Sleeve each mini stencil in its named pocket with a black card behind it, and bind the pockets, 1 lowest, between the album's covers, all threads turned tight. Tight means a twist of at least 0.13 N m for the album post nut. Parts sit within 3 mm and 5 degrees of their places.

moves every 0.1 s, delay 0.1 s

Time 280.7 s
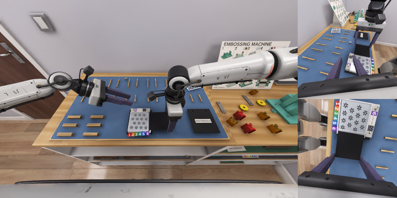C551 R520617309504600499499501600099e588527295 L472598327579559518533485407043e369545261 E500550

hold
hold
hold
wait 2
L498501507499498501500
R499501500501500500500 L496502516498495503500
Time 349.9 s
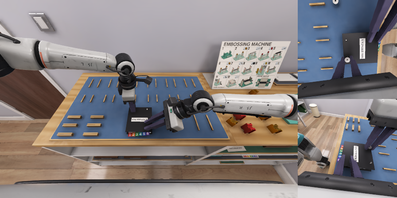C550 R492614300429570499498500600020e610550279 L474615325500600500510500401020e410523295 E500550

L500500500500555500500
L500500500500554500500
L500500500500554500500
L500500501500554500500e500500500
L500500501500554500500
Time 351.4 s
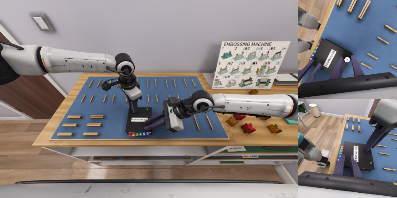C550 R492614300429570499498500600020e610550279 L474615326500600500439500579030e408528295 E500550

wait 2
L500500500500477500500
L500500500500454500500
L500500500500446500500
L500500500500446500500e502494500
L500500500500446500500
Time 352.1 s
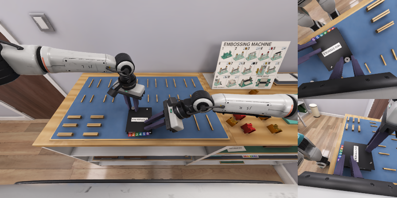C550 R492614300429570499498500600020e610550279 L474615326500600500403500525030e408528295 E500550

L500500500500446500500
L500501500500446500500
L500500500500445500500
L500500500500445500500
L500500500500446500500e502494500
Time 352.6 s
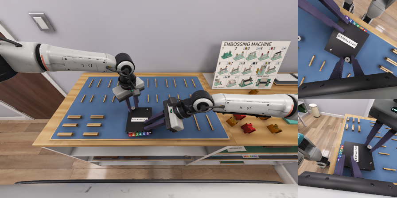C550 R492614300429570499498500600020e610550279 L474615326500600500429500429030e409526295 E500550

L500500500500446500500
L501500500500446500500
L500501501500446500500
L500500501501446500500e501493499
L500500500501446500500
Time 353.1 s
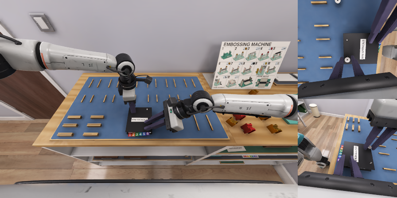C550 R492614300429570499498500600020e610550279 L474615326500600500524500403030e410524295 E500550

L500500500500446500500
L500500500500445500500
L500500500500445500500e504493500
L500500500500446500500
L500500500500446500500
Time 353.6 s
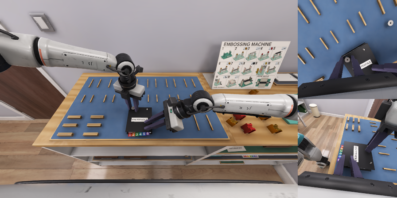C550 R492614300429570499498500600020e610550279 L474615325500600500596500472030e411521295 E500550

L500500500500446500500
L500500500500446500500
L500500500500446500500e505490499
L500500500500446500500
L500500500500446500500
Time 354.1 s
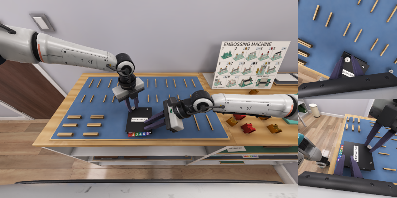C550 R492614300429570499498500600020e610550279 L474615326500600500573500568030e413517295 E500550

L500500500500449500480
L500500500500468500500
L500500500500491500500
L500500501500519500500
L500500501500542500500
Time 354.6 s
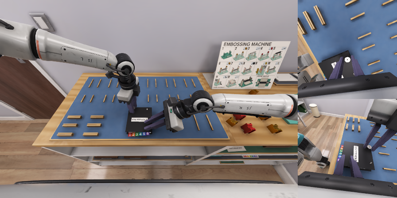C550 R492614300429570499498500600020e610550279 L474615325500600500528500596022e414514294 E500550

L500501500500551500500
L500501500500552500500
L500501501500552500500
L500501501500552500500e497504500
L500500501500552500500
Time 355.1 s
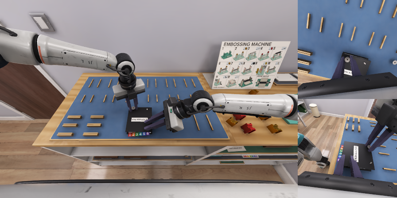C550 R492614300429570499498500600020e610550279 L474615325500600500591500541021e412519295 E500550

L500500500500553500500
L500500500500553500500
L500500500500552500500
L500500500500552500500e498504500
L500500500500552500500
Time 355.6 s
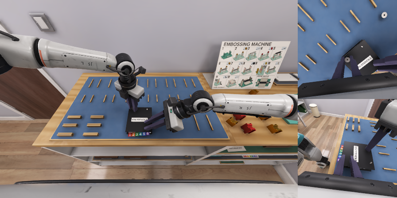C550 R492614300429570499498500600020e610550279 L474615325500600500578500438020e410522295 E500550

L500500500499553500500
L500500500499553500500
L500500500500552500500e499502500
L500500500500552500500
L500500500500552500500
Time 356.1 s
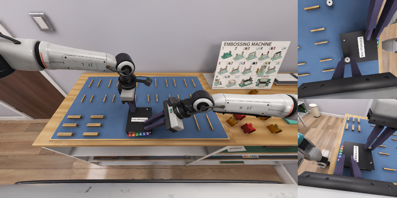C550 R492614300429570499498500600020e610550279 L474615325500600500490500401020e410524295 E500550

L500500500500552500500
L500500500499553500500
L500500500499553500500e499502500
L500500500500552500500
L500500500500553500500
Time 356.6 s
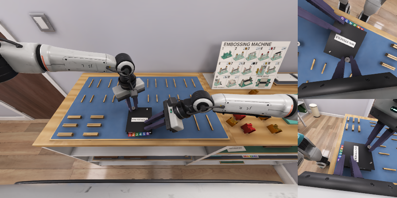C550 R492614300429570499498500600020e610550279 L474615325500600500411500454021e409527295 E500550

L500500500500553500500
L500500501500553500500
L500500500500553500500e500500500
L500501500500549500500
L500500500500531500500
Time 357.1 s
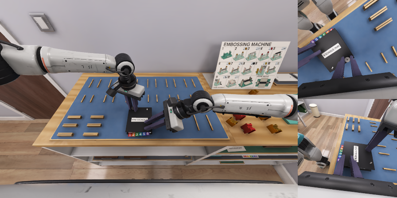C550 R492614300429570499498500600020e610550279 L474615325500600500413500550022e408528295 E500550

hold
hold
hold
L500500500500512500500
L500500500500522500500
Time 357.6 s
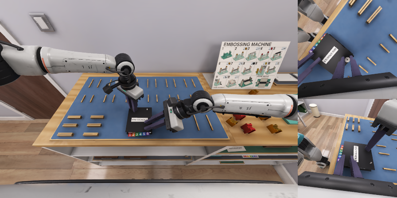C550 R492614300429570499498500600020e610550279 L474615325500600500425500566021e408529295 E500550

L500500500500516500500
hold
hold
L500500501500500500515
hold
hold
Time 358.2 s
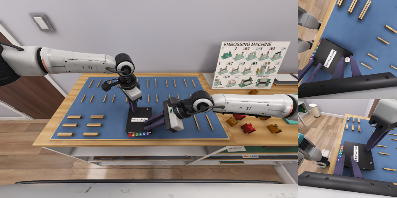C550 R492614300429570499498500600020e610550279 L474615325500600500438500579021e408529295 E500550

hold
L500500500
R501500500 L500498500
R502497501 L500494500
R505494504502498497500 L500489499500499500500
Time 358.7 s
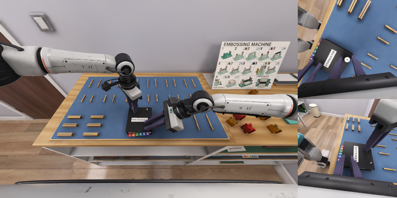C550 R492614300429571499498500600020e610550279 L474615326500600500438500579036e408529295 E500550

R508493507504496494519 L500487498500496499484
R513495512505494491500 L500489497499491497500
R518499517506493489500 L500493496499487496500
R521501519507491488500 L501497495499485495500
R521501518507490487500 L501500494499483494500
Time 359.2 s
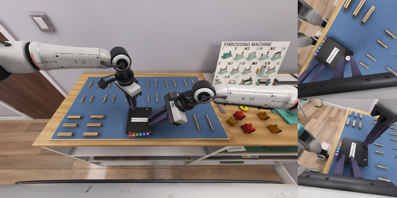C551 R498612306439579499490493599020e609545281 L474609324504600500429503570020e405527294 E500550

R521501518506490486500e490484510 L500501493498482494500e487498493
R521501519505490486500e490484510 L500501493498482495500e489498494
R522500519505490487500e490486509 L501500494498483495500
R522501519505490487500 L501501494497483494500
R522501519504489487500 L500502494497482494500
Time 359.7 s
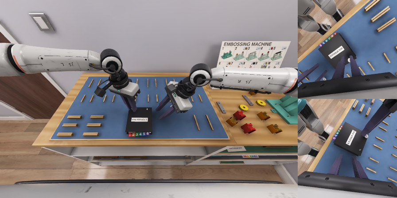C551 R510612316460592499468487594039e604537286 L474609321514599500411513543020e398527290 E500550

R522500519504489487500 L500501494497482494500
R522500519503489487500 L500501494496483494500
R522500519503489487500 L501501494495483495500
R521500518502489487500 L501502494495483495500
R520501517501490487500 L501501493495483494500
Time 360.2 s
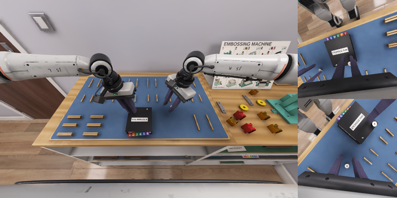C550 R522612327484599499446492584039e597532291 L475609318525597500404525509020e391529286 E500550

R516503514501492490500 L500501494495483494500
R511507510501494493500 L500501494494484494500
R506508505 L500501494494484495500e490501492
R502507502500499499500 L500501493494484495500e489500491
R501504500 L500501494493484494500
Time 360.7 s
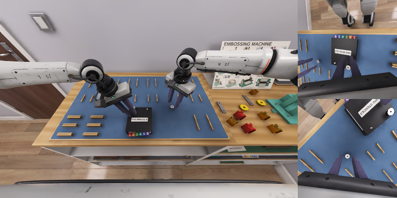C551 R529614333500600500435500576039e592531294 L475610314535593500409534475020e385531281 E500550

L500501494492484494500
L501500494493484495500
R500500500 L501500494494486495500
L500501496495490496500
L500501498496493498500
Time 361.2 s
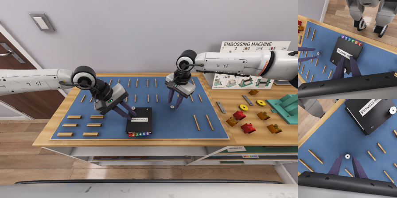C551 R530616333500600500434500575039e591532294 L475611311545589501425538446020e380534276 E500550

L500500499
hold
hold
hold
R500504500 L500500499499498499500
